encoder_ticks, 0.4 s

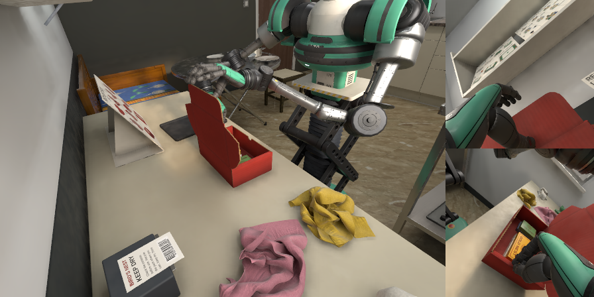R joints 44 42 -43 96 84 -77 -54, 465 -126 888, 2 0 -100, 3 100 0, 0, tips 14 41 124, 21 49 125, 4 49 124, -12 47 121, -27 49 109. L joints 34 12 -51 107 -53 -56 67, 577 -30 1083, 89 -5 -45, -45 3 -89, 78, tips 15 0 124, 21 -93 125, 4 -93 125, -13 -94 121, -27 -95 107. Torso joints 287. Base. Camera 857 562 1298, -42 -73 -54, -84 54 -8
2545,2524,1561,3142,3003,1177,1439,0,14,41,124,21,49,125,4,49,124,-12,47,121,-27,49,109,2433,2181,1466,3269,1448,1415,2812,78,15,0,124,21,-93,125,4,-93,125,-13,-94,121,-27,-95,107,287,0,0,2048

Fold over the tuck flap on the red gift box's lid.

2540,2521,1557,3127,3001,1180,1427,0,16,49,122,21,44,123,4,50,125,-12,47,121,-27,49,109,2413,2194,1441,3209,1331,1447,2939,78,15,-1,124,21,-94,125,4,-94,125,-12,-94,121,-27,-95,107,287,0,0,2048
